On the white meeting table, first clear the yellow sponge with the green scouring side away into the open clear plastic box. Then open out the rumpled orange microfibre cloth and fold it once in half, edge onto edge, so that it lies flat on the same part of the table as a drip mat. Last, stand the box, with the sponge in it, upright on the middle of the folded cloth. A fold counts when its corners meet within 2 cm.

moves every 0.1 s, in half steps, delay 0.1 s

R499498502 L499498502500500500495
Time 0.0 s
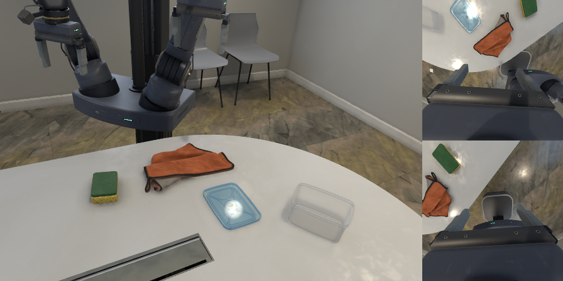C532 R407585459500600500405500530110e372530529 L499560449500600500405500531110e501525524

L504504499
L513512494498502501500
L528528482494504502500
L546544471490504501495
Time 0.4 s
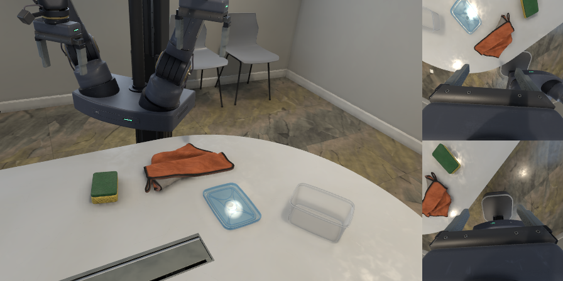C532 R407584459500600500405500531110e372530529 L502563447499600499405500532105e501525524

L560556461488506501500
L567562457488506503495
L568564454488506501500
L566564455488506501495
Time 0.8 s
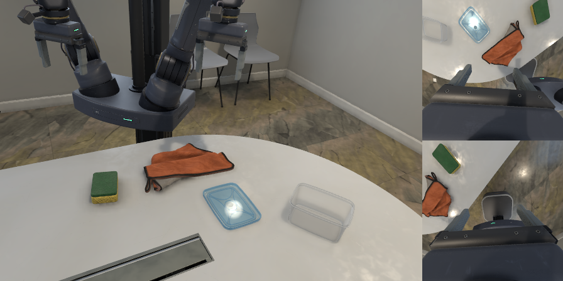C532 R407584459500600500405500530110e372530529 L516576438497600491407501536095e502526520

L566564455488508501500
L568564454486508502495
L568564454485506500500
L566562455485506500495
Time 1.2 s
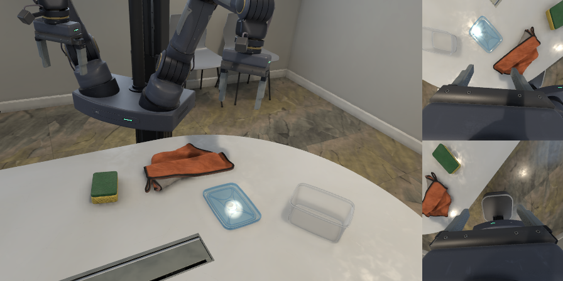C532 R407584459500600500405500530110e372530529 L531591427495598482409503541085e504530511

L565560455488506501500
L566562455488506501495
L568564454485506500500
L566562455485506500495
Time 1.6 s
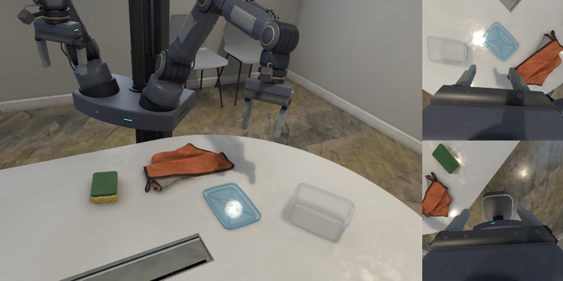C532 R407585459500600500405500530110e372530529 L545605417493596473411506545075e510538500

L566562455487506499500
L565562455487506499495
L563560456487506499500
L563558458487506499495
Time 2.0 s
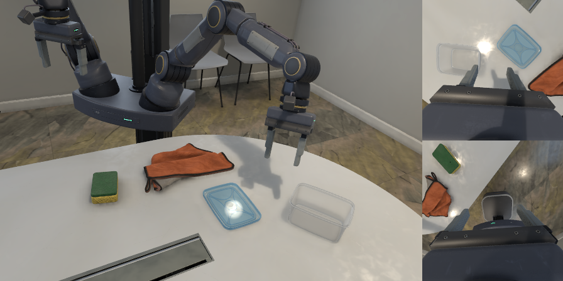C532 R407584459500600500405500531110e372530529 L560619407492594466413510548065e519551490

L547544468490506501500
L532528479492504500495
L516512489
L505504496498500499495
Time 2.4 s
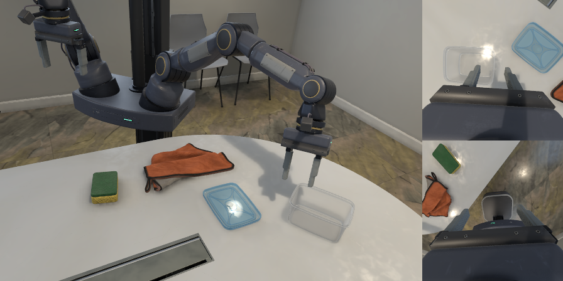C532 R407584459500600500405500530110e372530529 L568626401490591461414512550055e525562486

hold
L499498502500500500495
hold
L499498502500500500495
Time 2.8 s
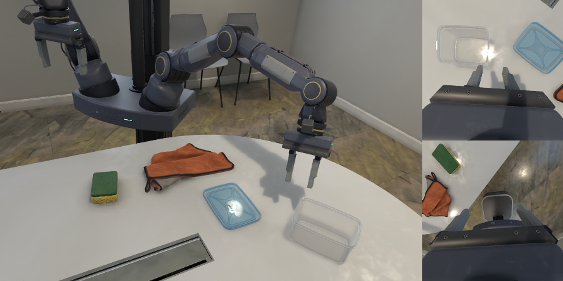C532 R407584459500600500405500531110e372530529 L568626401490591461414512550045e525562485

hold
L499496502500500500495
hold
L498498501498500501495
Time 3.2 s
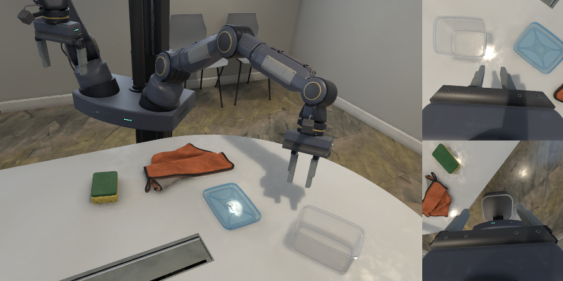C532 R407584459500600500405500531110e372530529 L568626401490592461414512550035e525562485

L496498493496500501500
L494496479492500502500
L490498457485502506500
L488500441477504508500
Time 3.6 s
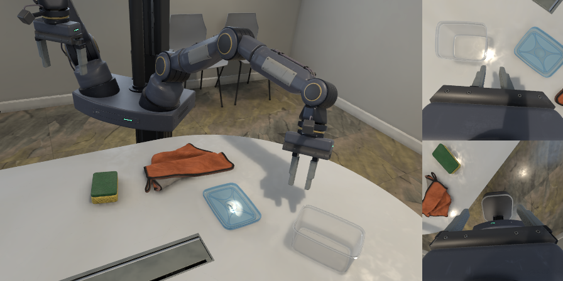C532 R407584459500600500405500531110e372530529 L567626396488589455414513550030e526565484

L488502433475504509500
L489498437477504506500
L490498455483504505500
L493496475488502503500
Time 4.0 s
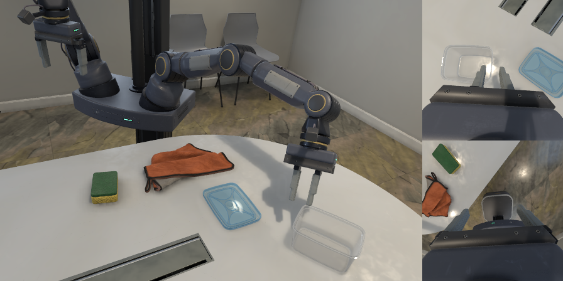C532 R407585459500600500405500531110e372530529 L565627383482580443415517550030e528576479

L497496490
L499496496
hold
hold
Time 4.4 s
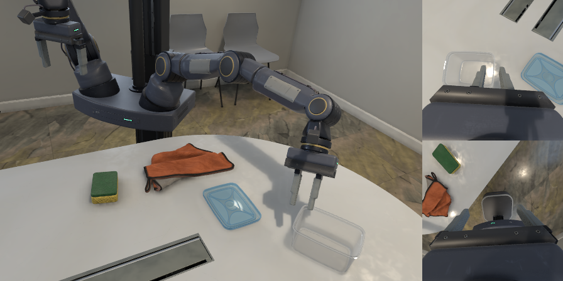C532 R407584459500600500405500531110e372530529 L565627381481579441415517550030e528579478

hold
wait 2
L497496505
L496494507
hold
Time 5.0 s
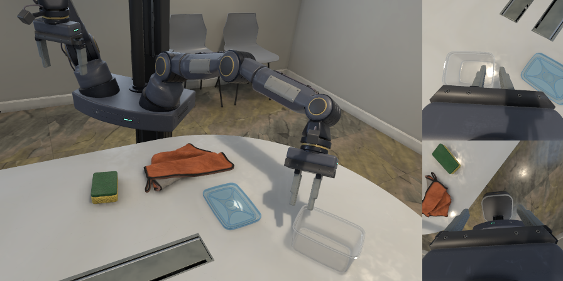C532 R407584459500600500405500531110e372530529 L565626381481579441415517550030e528578479

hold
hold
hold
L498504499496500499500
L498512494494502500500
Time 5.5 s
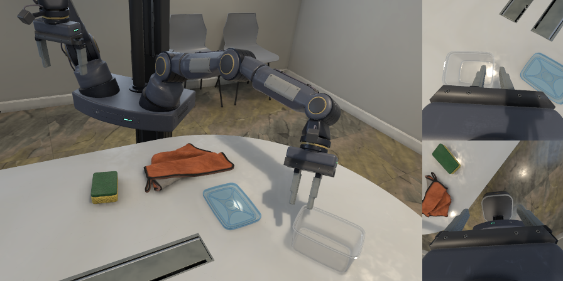C532 R407584459500600500405500531110e372530529 L565626381481578441415517550030e528577479

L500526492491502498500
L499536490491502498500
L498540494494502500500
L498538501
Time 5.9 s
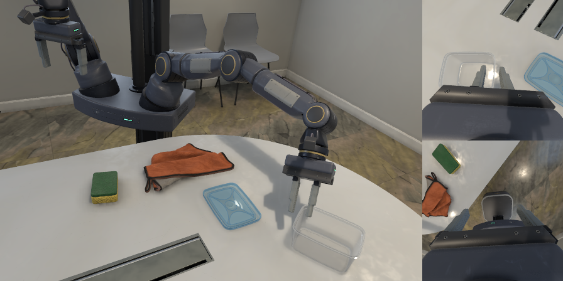C532 R407584459500600500405500531110e372530529 L564633379481575437416521550030e530580479

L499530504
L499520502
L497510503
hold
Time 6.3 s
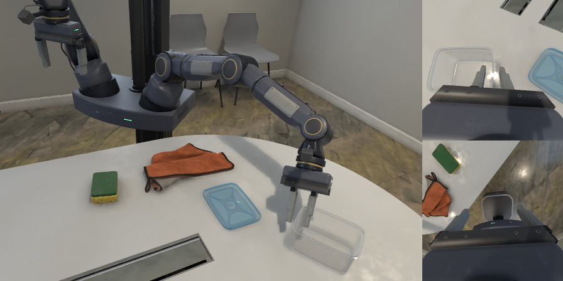C532 R407584459500600500405500531110e372530529 L565639379481575436416521550030e530582479

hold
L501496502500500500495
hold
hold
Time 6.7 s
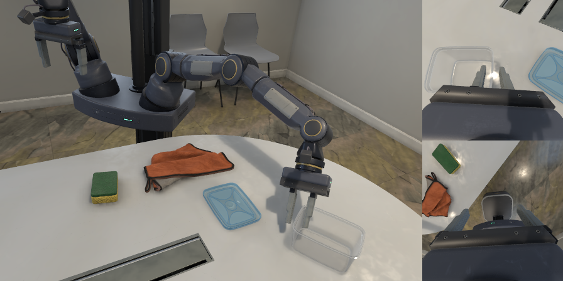C532 R407584459500600500405500531110e372530529 L565640379480575437416521550030e530582479

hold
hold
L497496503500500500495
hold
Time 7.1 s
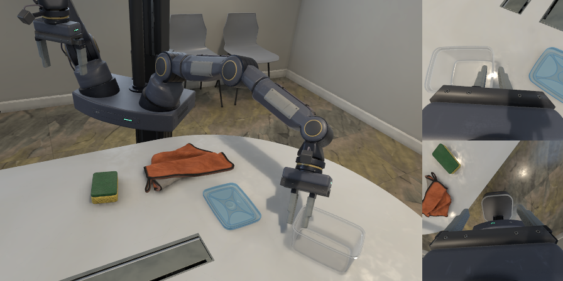C532 R407584459500600500405500531110e372530529 L565640379480575437416521550020e530582479

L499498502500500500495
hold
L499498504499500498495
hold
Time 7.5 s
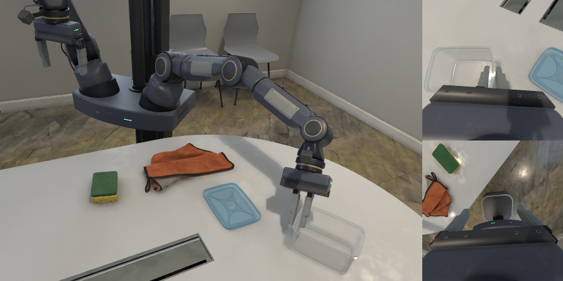C532 R407584459500600500405500531110e372530529 L565640379480575437416521550010e530582479

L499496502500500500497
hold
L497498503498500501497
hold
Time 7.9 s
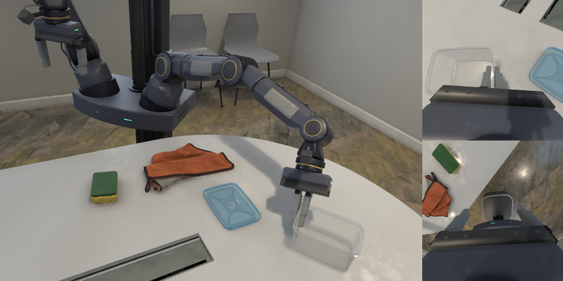C532 R407584459500600500405500531110e372530529 L565640379481575437416521550006e530582479

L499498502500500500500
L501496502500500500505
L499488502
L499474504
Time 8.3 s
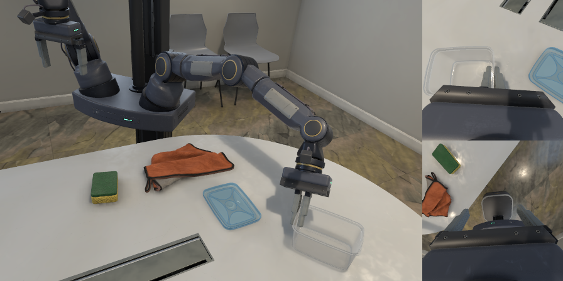C532 R407584459500600500405500531110e372530529 L565640379480575437416521550005e530582479

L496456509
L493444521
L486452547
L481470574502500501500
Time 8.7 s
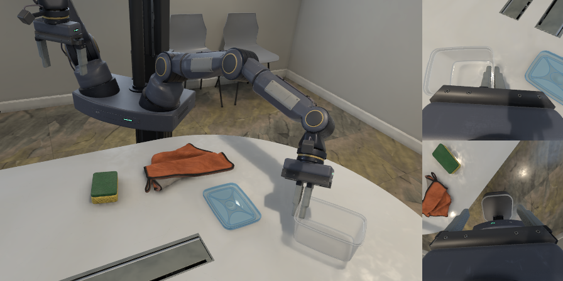C532 R407584459500600500405500531110e372530529 L564631382481575436416521550006e530571484

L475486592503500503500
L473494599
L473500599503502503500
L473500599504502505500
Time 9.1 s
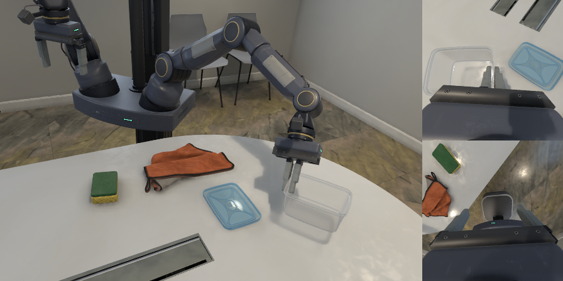C532 R407584459500600500405500531110e372530529 L559628401480575437416519550006e529553499

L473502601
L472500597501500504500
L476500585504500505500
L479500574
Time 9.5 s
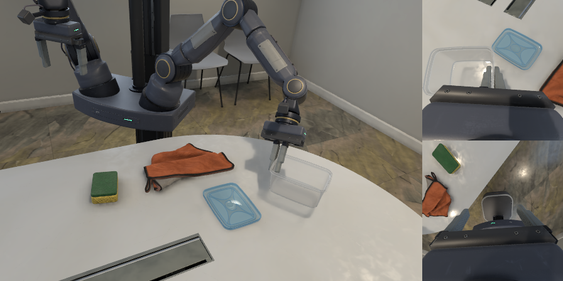C532 R407584459500600500405500531110e372530529 L554629421477575438415516550006e526542512

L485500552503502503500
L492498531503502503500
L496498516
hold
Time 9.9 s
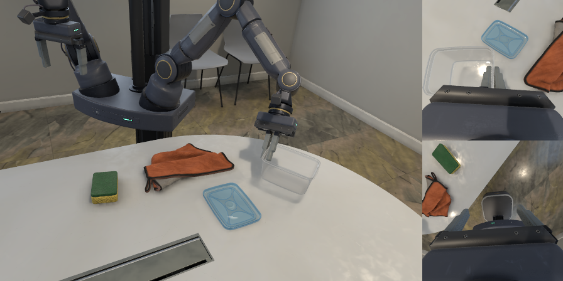C532 R407584459500600500405500531110e372530529 L551629430475576440415513551006e524540515

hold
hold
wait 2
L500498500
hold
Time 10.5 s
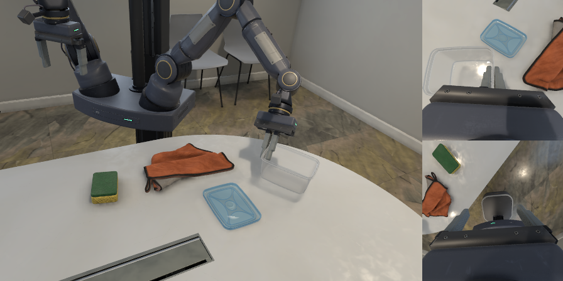C532 R407584459500600500405500530110e372530529 L551629431475576440415513551006e524540515

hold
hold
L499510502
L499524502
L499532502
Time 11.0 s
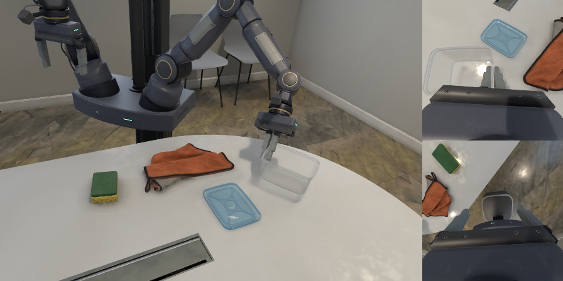C532 R407584459500600500405500531110e372530529 L551631430475576440415513551006e525541514

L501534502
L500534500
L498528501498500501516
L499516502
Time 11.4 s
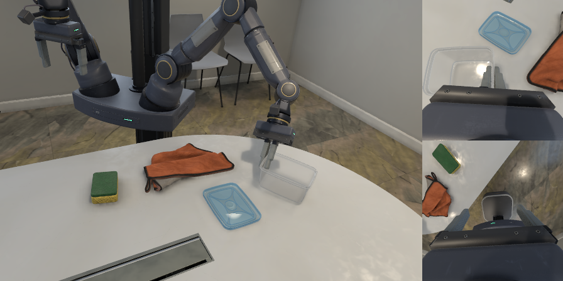C532 R407584459500600500405500531110e372530529 L551638430475576440415512552006e528544513

hold
hold
hold
hold
L503486510
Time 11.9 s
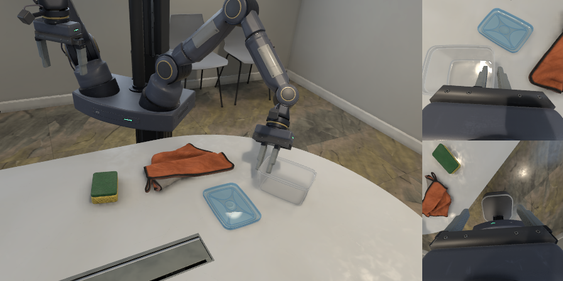C532 R407584459500600500405500531110e372530529 L552640430475576440415513551022e529545513

L505474519
L511456532
L511440539
L495426526503502497500
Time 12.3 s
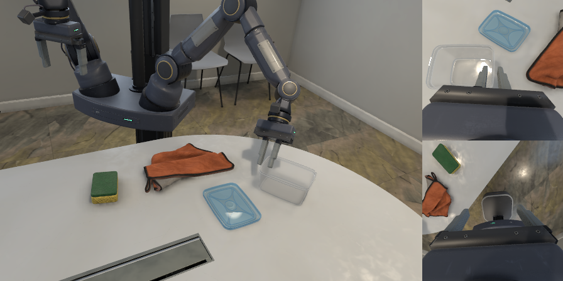C532 R407584459500600500405500531110e372530529 L553633435475576440415513551022e525540517

L469426506504504493540
L437454488507510488540
L412488481510514485540
L401506477512516484540
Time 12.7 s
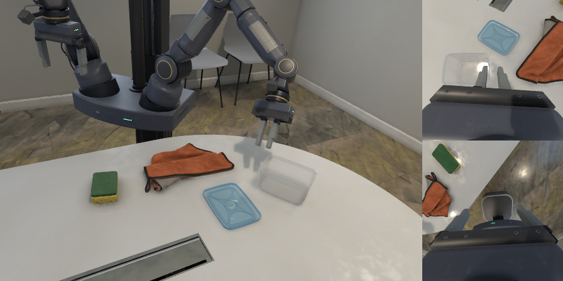C532 R407584459500600500405500531110e372530529 L544622435477580444419516556028e515533520

L399508478512516484540
L399508478512516484540
L401508479512516484540
L399508478514516484531
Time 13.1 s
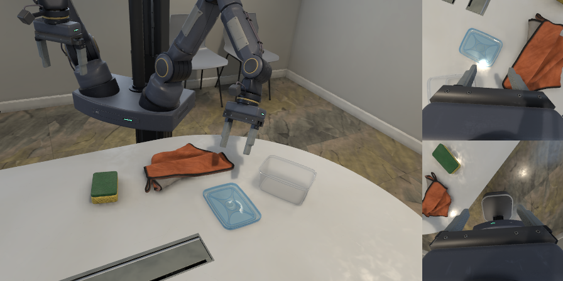C532 R407584459500600500405500530110e372530529 L523624430481587454428519567086e511530518

L399508478515516486500
L401508479513518486500
L401508479513518486500
L403506479513518488500
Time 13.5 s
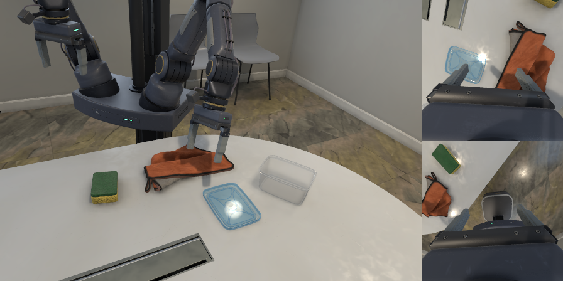C532 R407584459500600500405500531110e372530529 L501627425486593466440519578110e508532511

L401506479513518488500
L401508479513518488500
L399508478516518489500
L399508478516518489500
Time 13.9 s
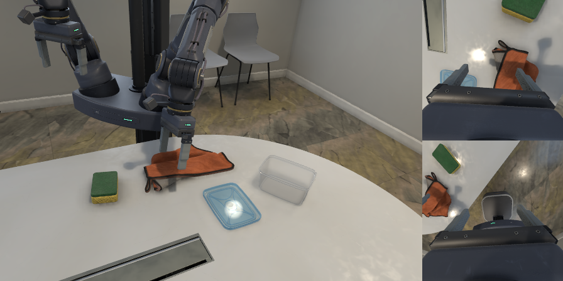C532 R407584459500600500405500531110e372530529 L480628420491597477452516587110e503535498

L399508480514518490500
L402506481514518492500
L401506479514518492500
L407506480514518492500
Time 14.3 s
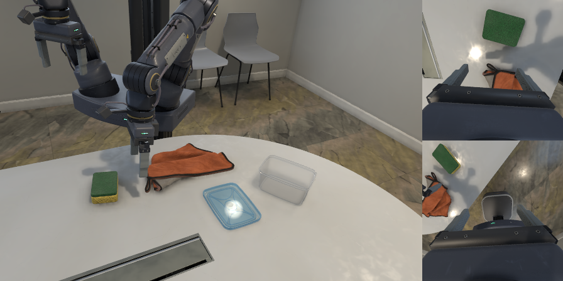C532 R407584459500600500405500531110e372530529 L459630415496599490466508594110e492542484

L412506482513518494500
L439504488509512495500
L465502495505506496500
L485498500502502499500
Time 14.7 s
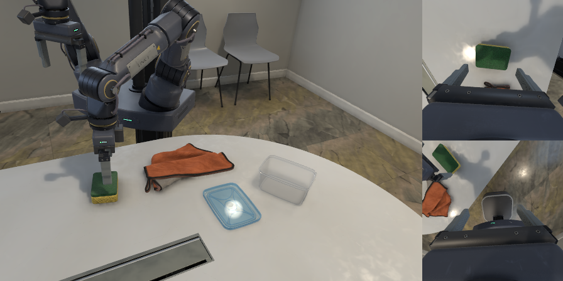C532 R407585459500600500405500531110e372530529 L443632411500600499476501597110e482549475

L492498500
L494498500500502500500
hold
hold
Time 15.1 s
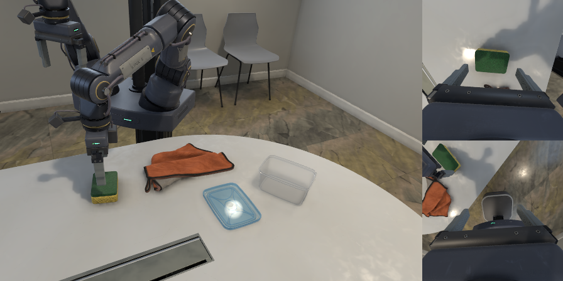C532 R407584459500600500405500531110e372530529 L441632411500600500477500597110e481549474

hold
L501514502
L500530500
L502548499500502500500
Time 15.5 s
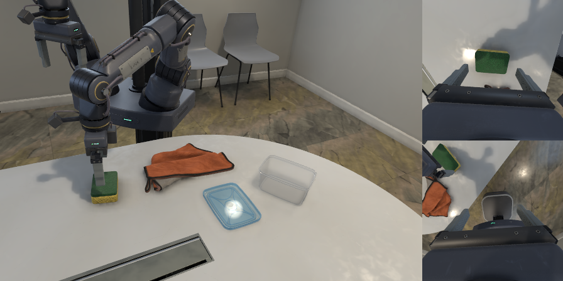C532 R407584459500600500405500531110e372530529 L441634411500600500477500597110e481550473

L502558499
L501552502
L501538502
L499518502
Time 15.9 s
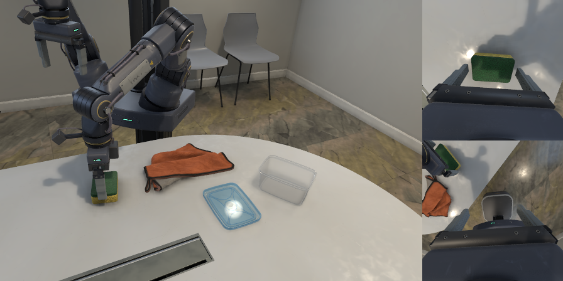C532 R407585459500600500405500531110e372530529 L441645410500600500478500598110e481554470

hold
L499498502
L501498502500500500476
hold
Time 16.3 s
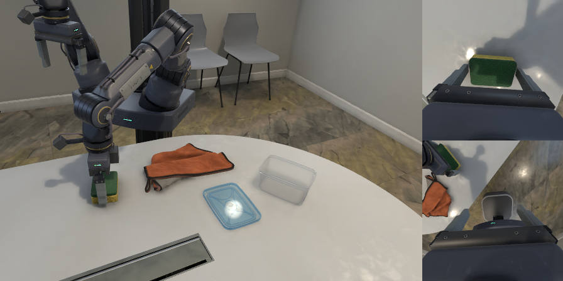C532 R407584459500600500405500531110e372530529 L442647410500600500478500598110e481555470

hold
hold
hold
hold
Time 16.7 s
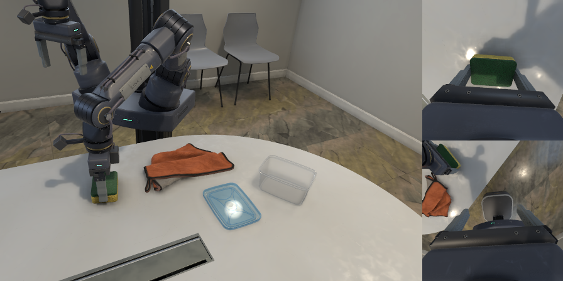C532 R407584459500600500405500531110e372530529 L442647410500600500478500598087e481555470

L499496502
L499484502
L501466502
L505440503
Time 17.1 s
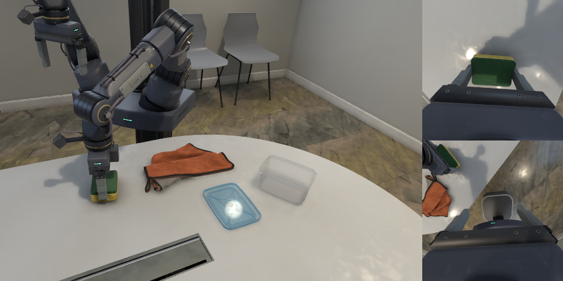C532 R407584459500600500405500531110e372530529 L442643410500600500478500598087e481553471

L516420504500496500500
L539414506500492500500
L562420508500488500500
L584446510500484500500
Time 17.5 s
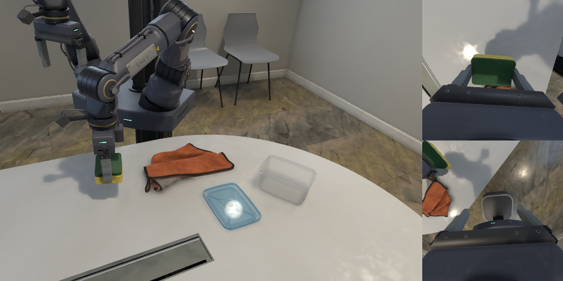C532 R407584459500600500405500531110e372530529 L449627411500600500473500596087e486546478

R501500502500500500460 L596470511500482500500
R510506499498496499460 L605486513500480500500
R526516495498490499460 L608494514500480500500
R548530487495482497500 L608498514501480498500
